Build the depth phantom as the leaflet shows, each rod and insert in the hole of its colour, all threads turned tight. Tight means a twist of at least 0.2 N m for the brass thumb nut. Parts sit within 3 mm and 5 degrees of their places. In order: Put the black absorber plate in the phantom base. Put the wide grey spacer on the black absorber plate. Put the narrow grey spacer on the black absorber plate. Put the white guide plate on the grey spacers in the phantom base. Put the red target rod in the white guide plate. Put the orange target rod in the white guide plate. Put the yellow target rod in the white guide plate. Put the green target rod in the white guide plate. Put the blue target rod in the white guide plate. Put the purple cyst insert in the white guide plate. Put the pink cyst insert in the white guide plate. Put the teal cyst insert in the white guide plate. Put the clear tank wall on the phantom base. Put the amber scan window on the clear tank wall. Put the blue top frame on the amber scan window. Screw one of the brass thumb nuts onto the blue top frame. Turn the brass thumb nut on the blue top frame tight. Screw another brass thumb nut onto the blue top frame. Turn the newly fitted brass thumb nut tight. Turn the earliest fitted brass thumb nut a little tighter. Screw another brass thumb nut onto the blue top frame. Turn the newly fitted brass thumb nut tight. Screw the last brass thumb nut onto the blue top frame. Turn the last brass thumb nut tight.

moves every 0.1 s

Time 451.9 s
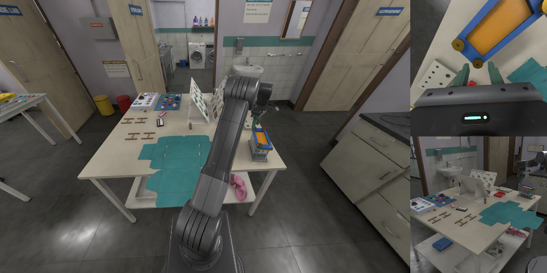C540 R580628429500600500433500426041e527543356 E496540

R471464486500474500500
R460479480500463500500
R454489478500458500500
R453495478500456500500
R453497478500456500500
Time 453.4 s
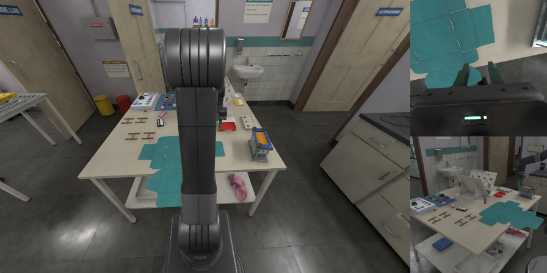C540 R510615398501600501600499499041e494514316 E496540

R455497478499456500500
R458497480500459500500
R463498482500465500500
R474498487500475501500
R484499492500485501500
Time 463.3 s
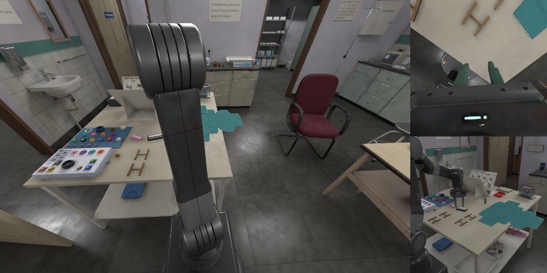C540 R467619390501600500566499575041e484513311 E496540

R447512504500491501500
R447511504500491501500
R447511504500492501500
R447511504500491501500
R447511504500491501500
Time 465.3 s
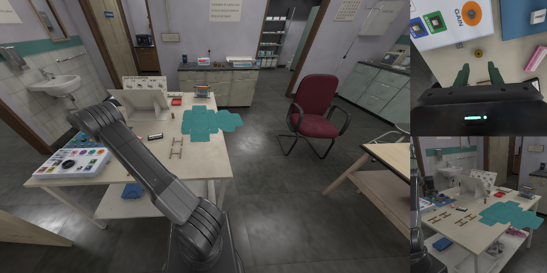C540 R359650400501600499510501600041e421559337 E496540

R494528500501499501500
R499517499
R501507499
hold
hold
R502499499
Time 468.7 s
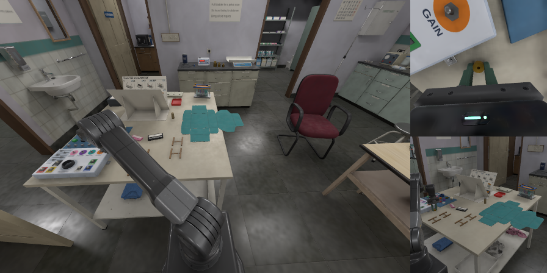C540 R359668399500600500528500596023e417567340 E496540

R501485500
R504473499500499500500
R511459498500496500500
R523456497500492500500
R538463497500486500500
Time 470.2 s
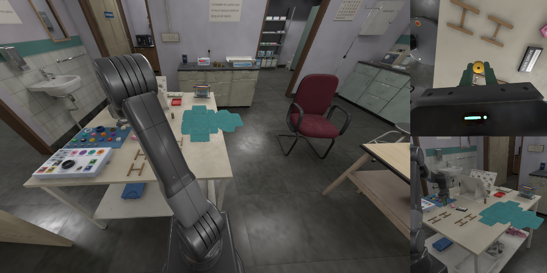C540 R419633394499600500451500587023e458524326 E496540

R554484495500479499500
R554484495500480499500
R555484495500480500500
R555484495500479500500
R555484495500479499500
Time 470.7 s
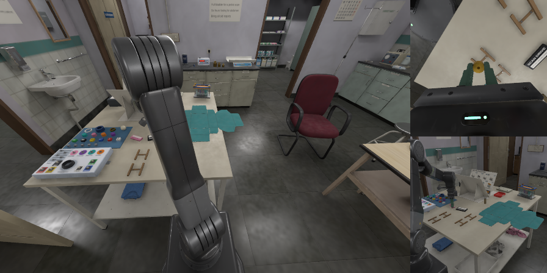C540 R448625392499600500421499562023e475517318 E496540

R554484495500479499500
R554484495500480499500
R554484495500480500500
R552485495500480500500
R547486496500482499500
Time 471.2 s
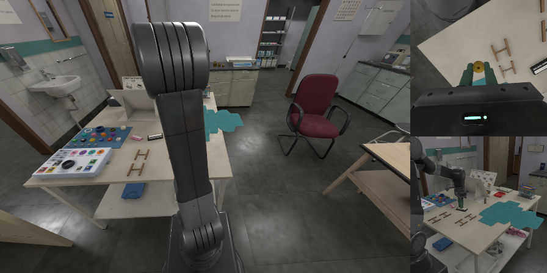C540 R476617389499600500404499528023e487512309 E496540

R538489497500485499500
R525492498500490499500
R514495499500495499500
hold
hold
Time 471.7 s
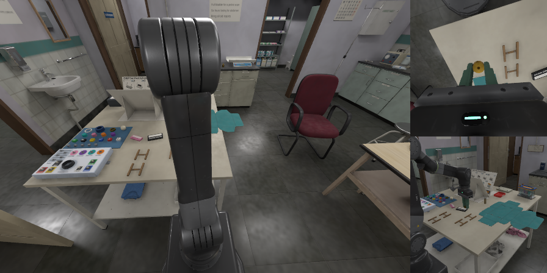C540 R488613388500600500401500513023e490512306 E496540

hold
hold
hold
R499500499
hold
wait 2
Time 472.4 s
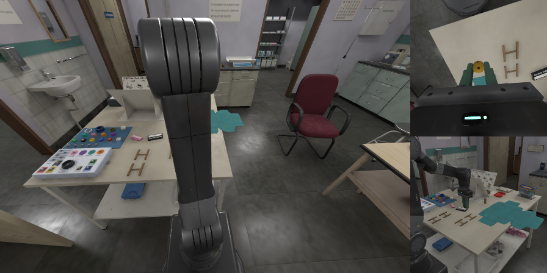C540 R488614388500600500401500513023e490512306 E496540

B500499502
B499494506
B497488514
B495481522
B494475529
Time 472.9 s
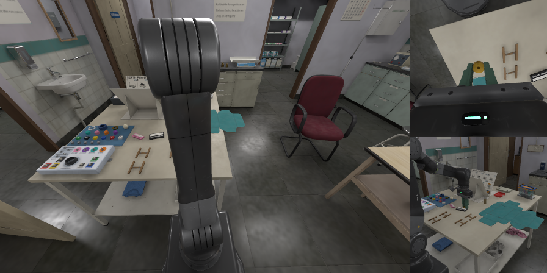C540 R488614388500600500401500513023e490512306 E496540

B494469535
B493463542
B492457549
B491452555
B490447561
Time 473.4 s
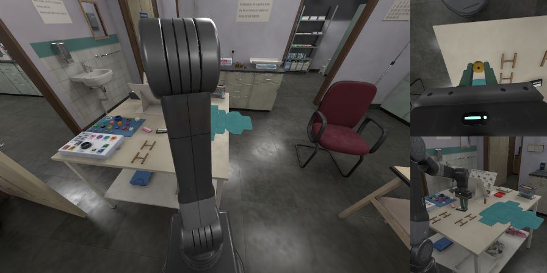C540 R488614388500600500401500513023e490512306 E496540

R501500500 B489443566
B489439570
B489436574
B489433577
B488430580
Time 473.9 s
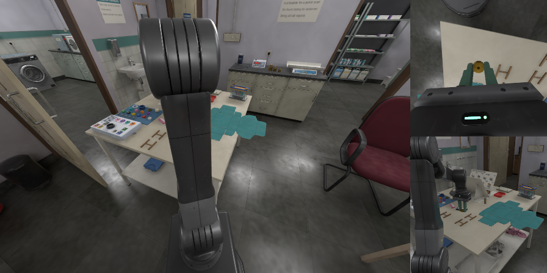C540 R488614388500600500401500513023e490512307 E496540

B488428582
B488427583
B488427584
B488427584
B488427583
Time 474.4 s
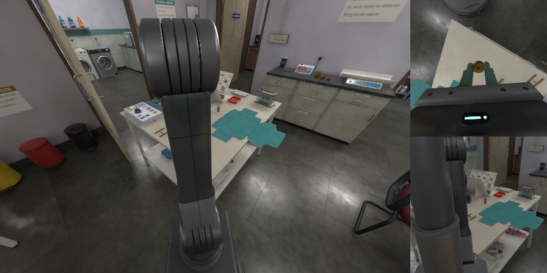C540 R488614388500600500401500513023e490512307 E496540

B488428582
B489430580
B489433577
B489436574
B489439570
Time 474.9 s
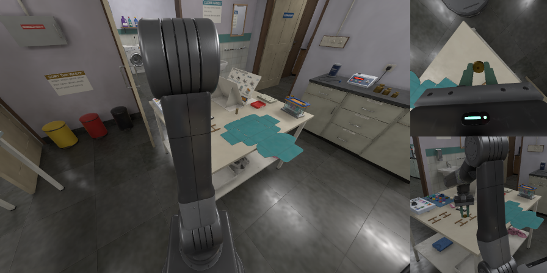C540 R488614388500600500401500513023e490512307 E496540

B490443565
B490448560
B491453555
B492458549
B493463542
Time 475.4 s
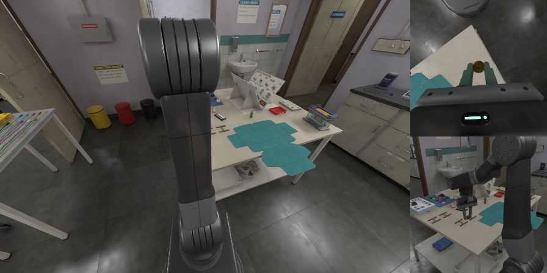C540 R488614388500600500401500513023e490512307 E496540

B493469535
B494475528
B496482521
B498488514
B499495507
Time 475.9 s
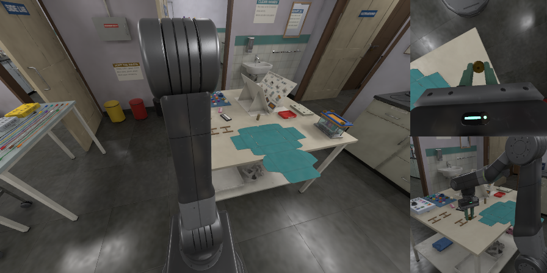C540 R487614388500600500401500513023e490512307 E496540

B500496502
B500493501
B500486501
B501479502
B501472503
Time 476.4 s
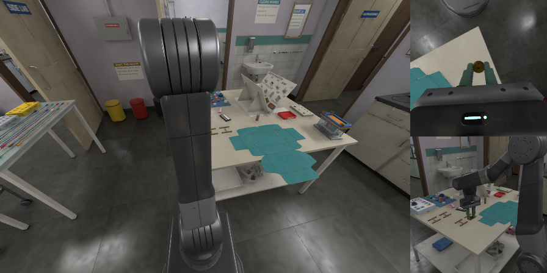C540 R488614388500600500401501513023e490512307 E496540

B502466504
B502460505
B502454505
B502449506
B502445507
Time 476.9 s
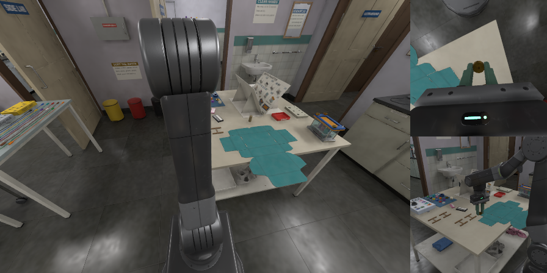C540 R488614388500600500401500513023e490512307 E496540

B503441507
B503437507
B503433508
B503431508
B503429508
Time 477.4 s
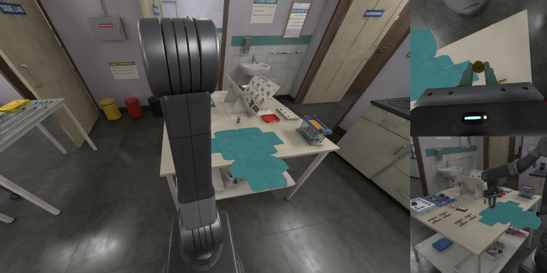C540 R488614388500600500401500513023e490512307 E496540

B504427508
B504426509
B504425509
B503426509
B503427509
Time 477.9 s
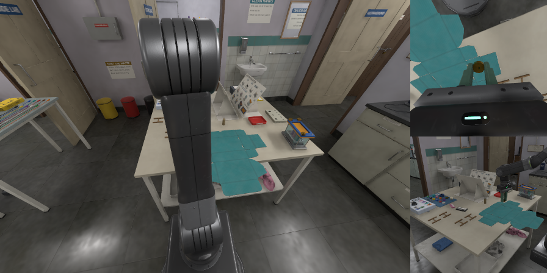C540 R488614388500600500401500513023e490512306 E496540

B503428508
B503430508
B503433508
B503436508
B503440507
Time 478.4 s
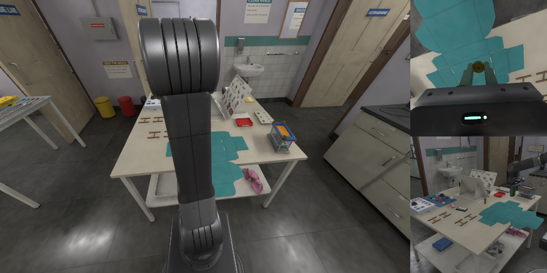C540 R488614388500600500401500513023e490512306 E496540

B503444506
B502449506
B502454506
B502460505
B502465504
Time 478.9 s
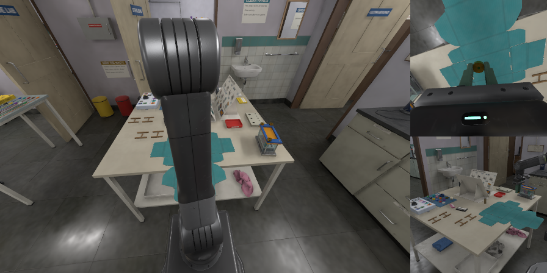C540 R487614388500600500401500513023e489512306 E496540

B501471503
B501478502
B500485502
B500491501
hold
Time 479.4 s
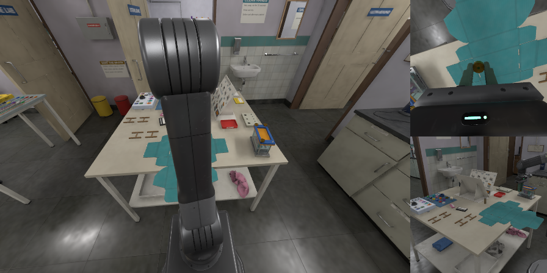C540 R488614388500600500401500513023e489512306 E496540

hold
hold
hold
hold
R509500500500502500500
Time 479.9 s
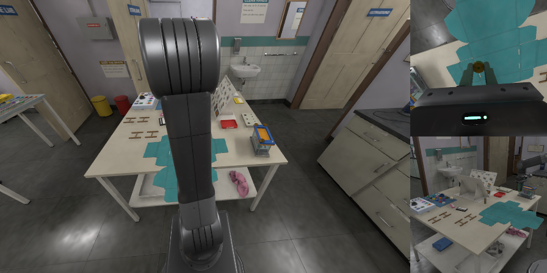C540 R488614388500600500401500513023e490512306 E496540

R521502501500504500500
R536504503500507500500
R548505505500509500500
R554505505500510500500
R555505505500510499500
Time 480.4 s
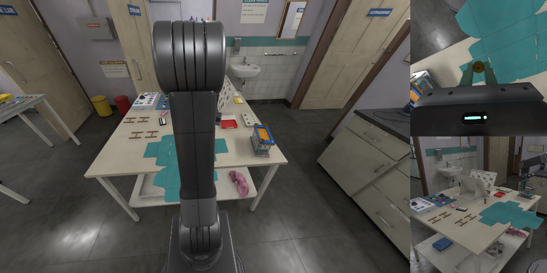C540 R507616390499600499403499526023e494512310 E496540

R555505505501510499500
R556506505501510499500
R556506505500511499500
R555505505500511499500
R555505505500510499500
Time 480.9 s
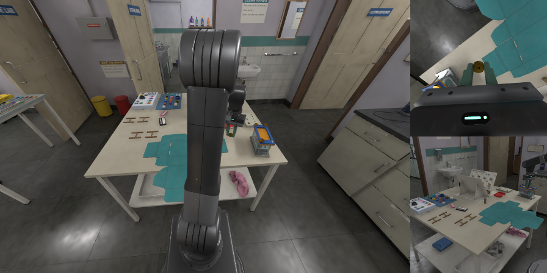C540 R537619393499600500410500544023e503515319 E496540

R555505505500510499500
R555505505500511500500
R555505505500511500500
R555506505500510499500
R555506505500510499500
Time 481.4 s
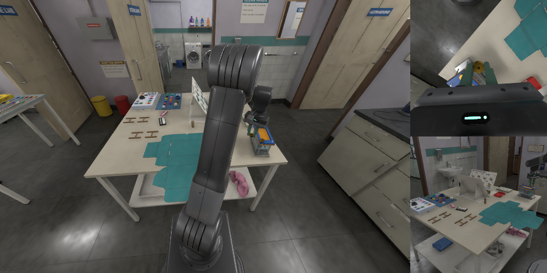C540 R566622395499600499420500561023e516522330 E496540

R554505505500510499500
R553505504501510499500
R549504504501510499500
R543503503500509499500
R531502502500506499500
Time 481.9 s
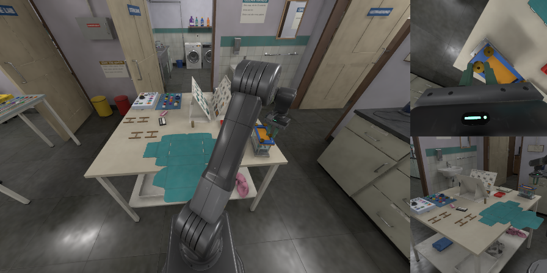C540 R594625398500600500433500574023e532531339 E496540

R519501501500504500500
R508500500
hold
hold
hold
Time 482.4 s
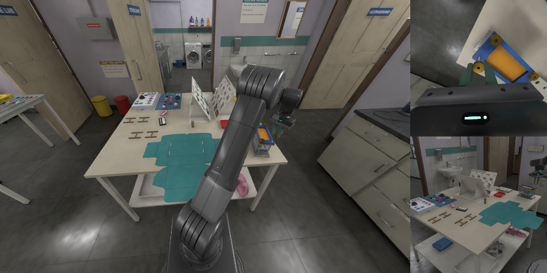C540 R599626398500600500435500576023e535534340 E496540

hold
hold
R498499499
hold
R498498498
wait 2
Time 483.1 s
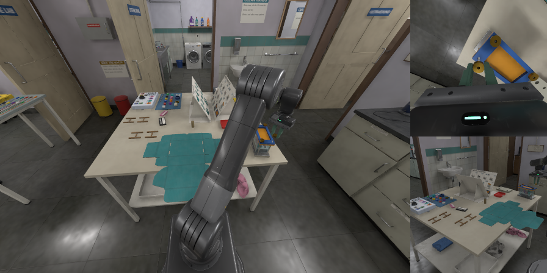C540 R599626398500600500435500576023e535533340 E496540

hold
R499507500
R499515500
R499518500
R499515499501500499500
R499511499
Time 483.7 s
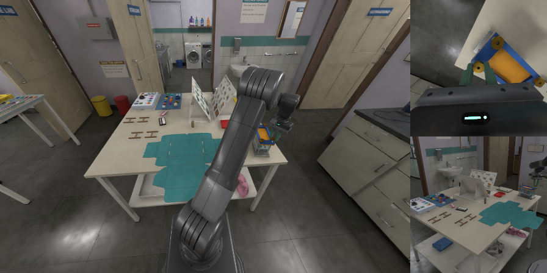C540 R599633398500600500435500576023e536535342 E496540

R499507499500504500500
R499503499500523500500
R499501499500544500500
R499500499500554500500
R499500499500556500500
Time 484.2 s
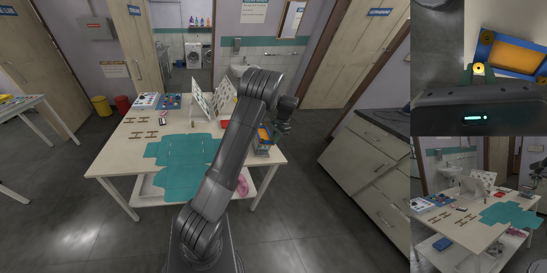C540 R599635398500600500483500599023e536536342 E496540

R499500499500557500500
R499500499501557500500
R499500499501557500500
R499500499500557500500
R499500499500556500500
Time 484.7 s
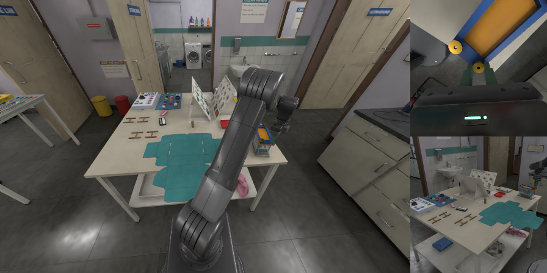C540 R599635398500600500577500563023e536536342 E496540

R499500499501556500500
R498500499501557500500
R498500499500557500500
R498500499500557500500
R498500500501557500500
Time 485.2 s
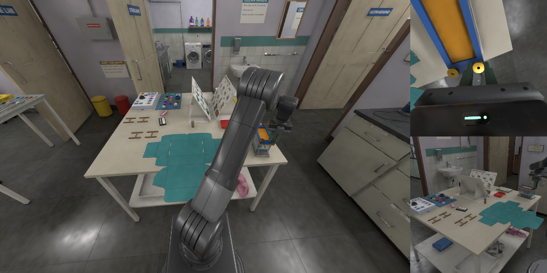C540 R598635398500600500597500475023e536535342 E496540

R499500500501556500500
R499500500500556500500
R499500500501557500500
R499500500501557500500
R499500500501557500500
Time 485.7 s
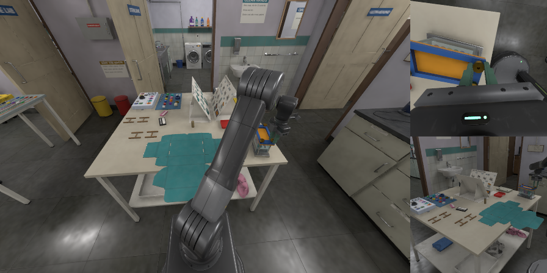C540 R598635398500600500516500401023e536536342 E496540

R499500500501557500500
R499500500501556500500
R499500500501556500500
R499500500501557500500
R500500500501557500500
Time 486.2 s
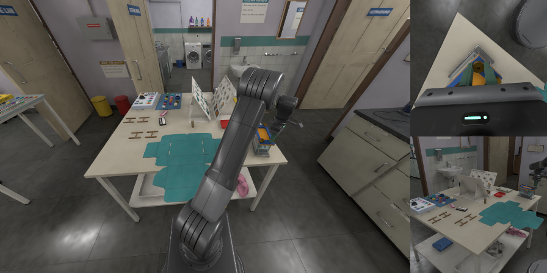C540 R598635398500600500423500437023e536536342 E496540

R500500500501557500500
R500500499501556500500
R500500499501556500500
R500500499501553500500
R499500499500534500500
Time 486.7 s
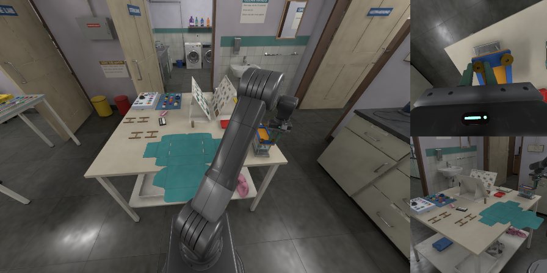C540 R598635398500600500406500533023e536536342 E496540

R499500499500513500500
hold
hold
R499500499500499500510
hold
hold
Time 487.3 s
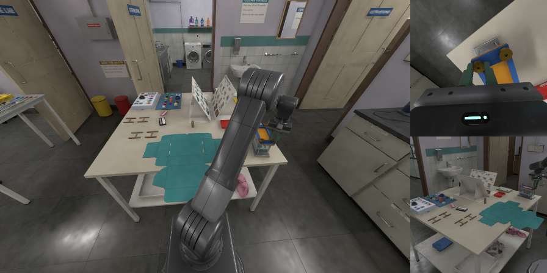C540 R598635398500600500410500544029e536536342 E496540

hold
R499499499501496500500
R499498499501475500500
R499498498500453499500
R499499498500442499500
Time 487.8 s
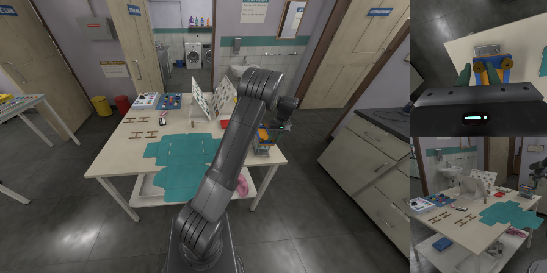C540 R598635398500600500400500510033e536536342 E496540

R499499499500440500500
R499499499500440500500
R499499499500441500500
R499499499500440500500
R499499499500440500500
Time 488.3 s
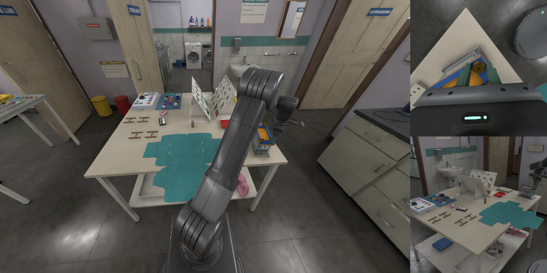C540 R598635398500600500457500410033e536536342 E496540

R499499499500440499500
R499499499500440499500
R499499499500440500500
R499499499500440500500
R499499499500440500500
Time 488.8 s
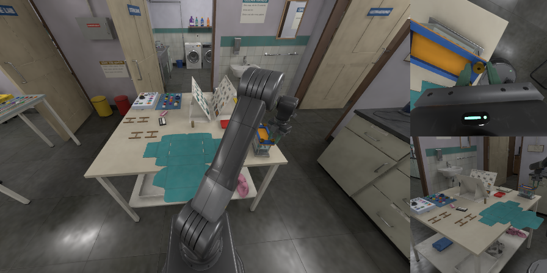C540 R598635398500600500552500415033e536536342 E496540

R499499499500440500500
R499499499500441499500
R499499499500441499500
R499499499500440500500
R500499499500440500500
